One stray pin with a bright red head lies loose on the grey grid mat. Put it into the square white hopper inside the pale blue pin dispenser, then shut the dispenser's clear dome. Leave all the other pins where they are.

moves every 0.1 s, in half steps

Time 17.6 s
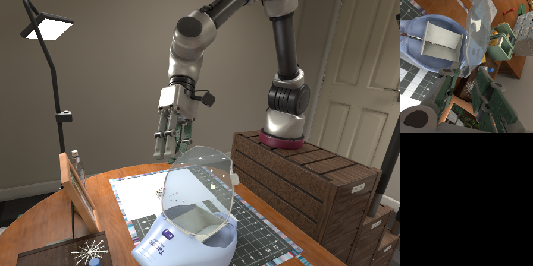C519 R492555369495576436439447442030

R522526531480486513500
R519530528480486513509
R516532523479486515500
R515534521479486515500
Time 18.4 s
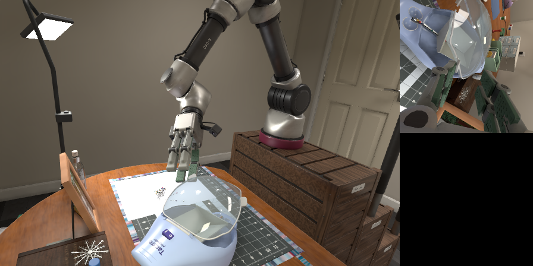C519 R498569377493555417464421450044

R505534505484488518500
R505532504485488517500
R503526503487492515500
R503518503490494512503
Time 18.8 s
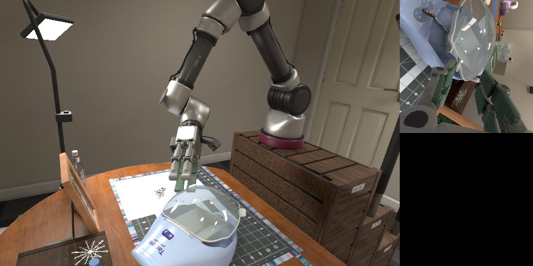C519 R498575377493547412477413456044

R501514504493494510500
R501514504493494510500
R499516504495496511500
R499516502495496509500
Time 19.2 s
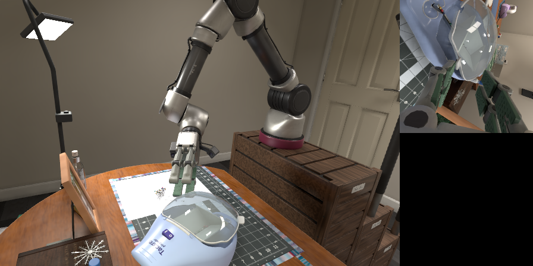C519 R497579378492543410485410459047

R500516500495494509500
R501516498495494511500
R501514496497496512500
R501514496497496512500
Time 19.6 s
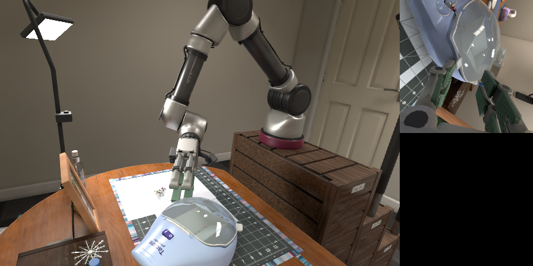C519 R497582377493540408493408461047

R500512494497496510500
R499512496498496508500
R501504498498498506500
R502500501
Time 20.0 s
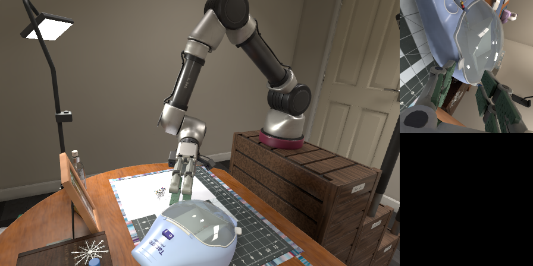C519 R497585377493538408499407462047

hold
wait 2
R504494509
R504486522500500500504
R503472540
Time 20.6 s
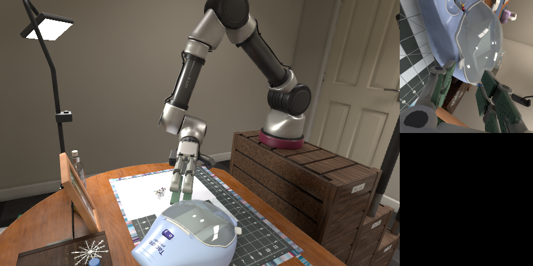C519 R497584379493538408499408462047

R504456551500500500525
R507436558501500498500
R507420556501498498527
R506410554
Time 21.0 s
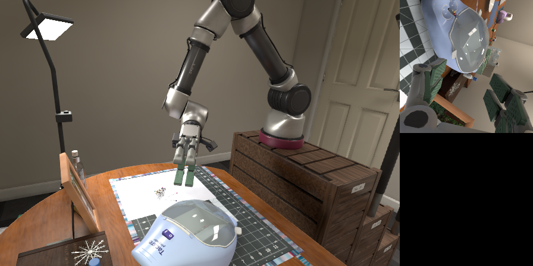C519 R498573390493538408498408462083

R505408549500498500524
R505414543
R504426537499500502510
R505446526
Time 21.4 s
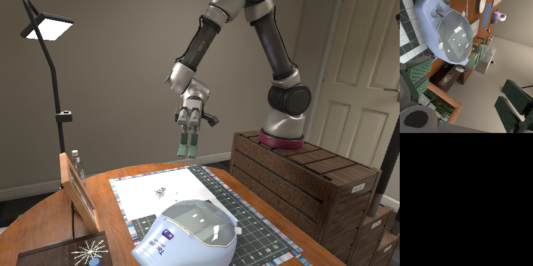C519 R499557399493538408498408462111

R503464518501500502500
R502482507
hold
hold
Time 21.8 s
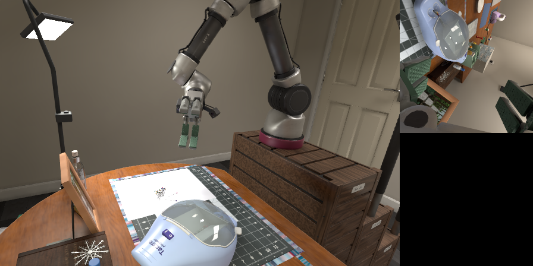C519 R499552401493539408499408461112

hold
hold
hold
hold
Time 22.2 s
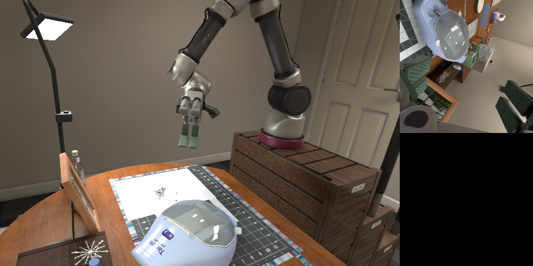C519 R499552401493538408499408461112

hold
hold
hold
hold
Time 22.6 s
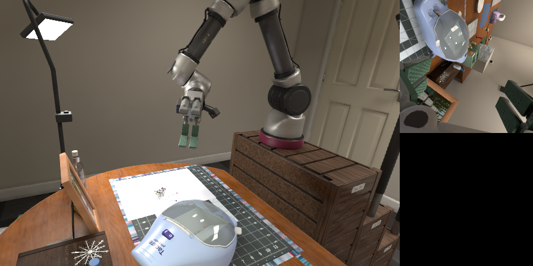C519 R499552401493538408499408461112

done
